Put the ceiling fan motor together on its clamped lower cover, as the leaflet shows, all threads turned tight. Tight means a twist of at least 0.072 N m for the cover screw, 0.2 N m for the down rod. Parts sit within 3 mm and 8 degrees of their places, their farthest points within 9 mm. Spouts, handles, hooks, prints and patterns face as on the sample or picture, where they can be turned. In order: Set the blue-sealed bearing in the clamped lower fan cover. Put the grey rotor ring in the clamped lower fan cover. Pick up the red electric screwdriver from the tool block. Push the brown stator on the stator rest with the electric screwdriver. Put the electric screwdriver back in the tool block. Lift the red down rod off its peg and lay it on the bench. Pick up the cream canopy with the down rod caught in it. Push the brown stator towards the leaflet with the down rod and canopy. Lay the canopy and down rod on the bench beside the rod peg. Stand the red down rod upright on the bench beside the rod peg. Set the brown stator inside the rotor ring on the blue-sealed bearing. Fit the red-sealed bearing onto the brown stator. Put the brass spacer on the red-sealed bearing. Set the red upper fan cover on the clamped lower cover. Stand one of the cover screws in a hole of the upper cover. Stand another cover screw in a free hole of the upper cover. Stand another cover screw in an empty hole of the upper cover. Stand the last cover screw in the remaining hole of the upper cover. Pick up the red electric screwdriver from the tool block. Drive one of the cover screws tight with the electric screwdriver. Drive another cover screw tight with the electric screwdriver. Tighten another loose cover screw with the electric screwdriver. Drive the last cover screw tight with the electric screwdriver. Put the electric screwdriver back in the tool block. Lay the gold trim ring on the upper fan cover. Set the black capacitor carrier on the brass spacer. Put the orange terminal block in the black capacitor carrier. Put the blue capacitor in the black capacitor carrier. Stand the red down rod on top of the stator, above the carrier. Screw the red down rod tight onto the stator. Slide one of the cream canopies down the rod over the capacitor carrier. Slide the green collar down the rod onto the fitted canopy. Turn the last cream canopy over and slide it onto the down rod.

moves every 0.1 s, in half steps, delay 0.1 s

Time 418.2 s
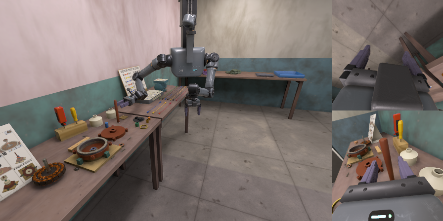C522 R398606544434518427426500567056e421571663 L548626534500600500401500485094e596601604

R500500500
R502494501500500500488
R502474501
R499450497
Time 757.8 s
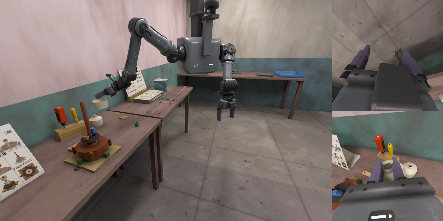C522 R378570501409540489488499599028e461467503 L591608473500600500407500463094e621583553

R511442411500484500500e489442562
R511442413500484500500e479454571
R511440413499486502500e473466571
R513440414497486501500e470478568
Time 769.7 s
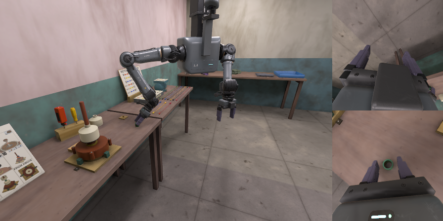C522 R435637521437574478466499594052e430517530 L591608473500600500407500463094e621583553

R492508498
hold
R501500498
R500500500500500500460
R500500500500500500460
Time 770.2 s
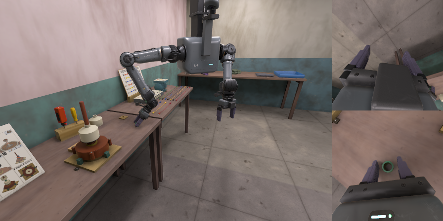C522 R434638521437574478466500594052e430517530 L591608473500600500407500463094e621583553

R500500500500500500460
R500500500500500500460
R500500500500500500468
hold
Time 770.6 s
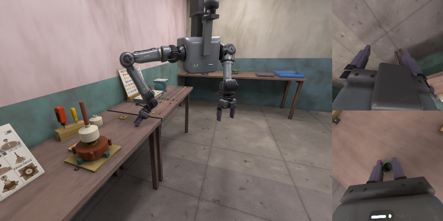C522 R434638521437574478466499594028e430517530 L591608473500600500407500463094e621583553

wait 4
R499484497
R496466492
R483450467500498500500
R471438445500496500500
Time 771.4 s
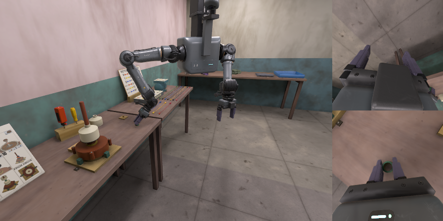C522 R434633520437574477466500594028e432510526 L591608473500600500407500463094e621583553

R464432434500496500500e527408456
R463430432500496500500e535404457
R465432432500496500500e538406466
R465432432500496500500e538410479
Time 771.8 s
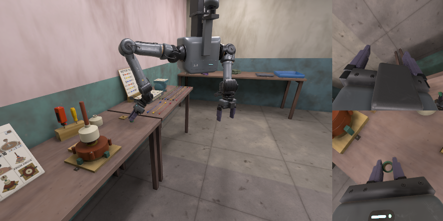C522 R426618505438574475463500593028e439490517 L591608473500600500407500463094e621583553

R463432432500496500500e540416486
R464430430500496500500
R466430430502496501500
R465432432500496500500
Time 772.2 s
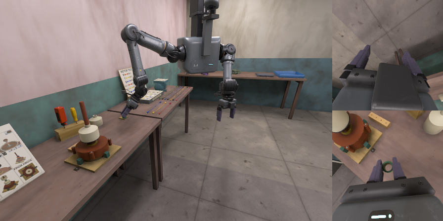C522 R418602490439574473460500592028e447472516 L591608473500600500407500463094e621583553

R465432432500494500500
R463430432500494500500e530450510
R463430432500496500500e529458507
R465432432500496500500e522466509
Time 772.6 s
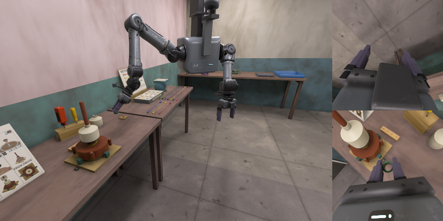C522 R410587475440575471456499590028e454461518 L591608473500600500407500463094e621583553

R466432430500496500500e506478521
R466432430499496502500e493488527
R463430432499496502500
R463430432500494500500e496496513
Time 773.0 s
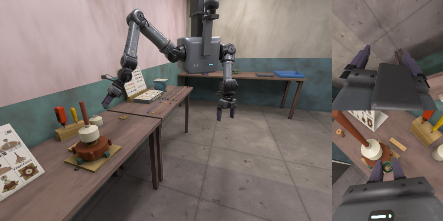C522 R402572459440574470454499589028e454457522 L591608473500600500407500463094e621583553

R465432432e488502513
R465432432497496501500
R465432432497496501500
R465436432500496500500
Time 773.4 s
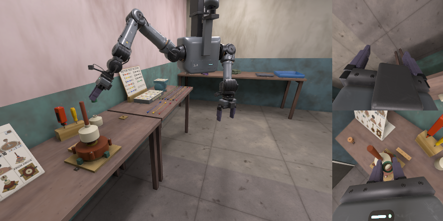C522 R394557444441574467451500587028e453458522 L591608473500600500407500463094e621583553

R469458440500496500500
R474484450499496502500
R486506470499496502500
R497514491
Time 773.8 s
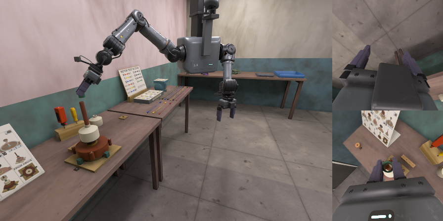C522 R388549432442574466448499585028e454462516 L591608473500600500407500463094e621583553

R500512500
R499506502
hold
hold
